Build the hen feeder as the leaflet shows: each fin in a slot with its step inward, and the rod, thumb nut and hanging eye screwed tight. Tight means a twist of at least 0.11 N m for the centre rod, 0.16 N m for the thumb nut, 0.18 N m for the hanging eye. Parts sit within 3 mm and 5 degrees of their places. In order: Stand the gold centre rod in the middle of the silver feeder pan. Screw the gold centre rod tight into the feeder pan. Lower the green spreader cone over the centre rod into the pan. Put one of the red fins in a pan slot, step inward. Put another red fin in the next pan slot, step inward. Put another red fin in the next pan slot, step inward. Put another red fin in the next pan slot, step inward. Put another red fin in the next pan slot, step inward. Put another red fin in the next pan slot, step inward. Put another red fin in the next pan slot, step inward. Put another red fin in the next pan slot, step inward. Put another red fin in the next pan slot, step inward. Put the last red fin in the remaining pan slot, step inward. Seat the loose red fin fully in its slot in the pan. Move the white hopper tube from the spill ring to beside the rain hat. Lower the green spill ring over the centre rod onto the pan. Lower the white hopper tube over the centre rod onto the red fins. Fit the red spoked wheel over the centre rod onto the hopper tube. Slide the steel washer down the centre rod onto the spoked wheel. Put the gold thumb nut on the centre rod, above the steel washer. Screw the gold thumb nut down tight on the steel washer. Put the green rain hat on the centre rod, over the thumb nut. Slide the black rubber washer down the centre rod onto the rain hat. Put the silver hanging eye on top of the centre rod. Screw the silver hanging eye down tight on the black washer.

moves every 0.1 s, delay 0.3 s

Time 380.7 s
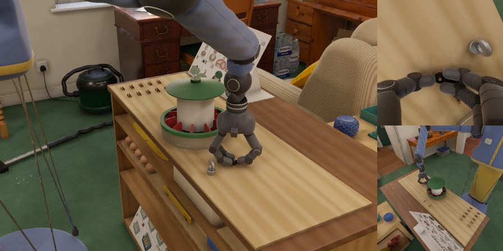C528 R531677524500600500403500524010t500480659i515514660m485510661e487532445

hold
Ri500497499m500498499
hold
hold
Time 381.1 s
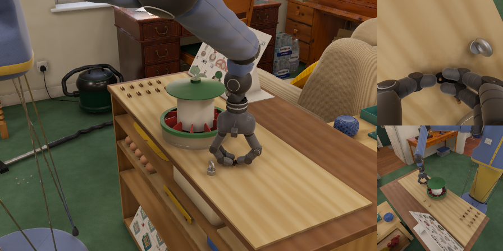C528 R531677524500600500403500524008t500482658i515513660m485511660e487532445

R499498500
R499497500
R499496501
R499495501
R499494501
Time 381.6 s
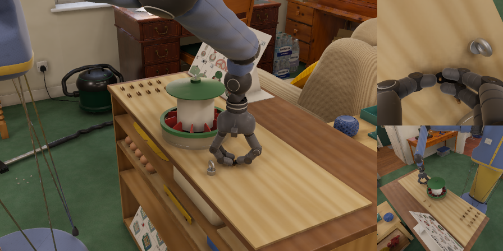C528 R531677524500600500403500524008t500482659i515513660m485511660e487532445

R499493500
R499493500
R499493500
R499492501
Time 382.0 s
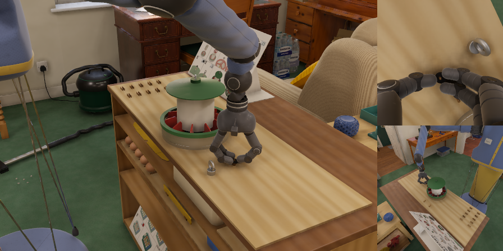C528 R531676524500600500403500524007t500482659i515512660m485511660e486532444

hold
hold
hold
R498488501
